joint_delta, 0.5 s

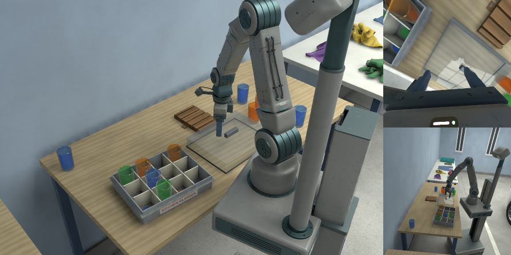R joints 26 15 -7 137 5 28 -58, 344 -179 143, 1 0 -100, 37 -93 0, 84. Torso joints 600. Base. Camera -216 977 1076, 41 -69 -59, -86 -51 -1

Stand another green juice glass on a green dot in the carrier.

R707525445460533520214500 T499 B500500500
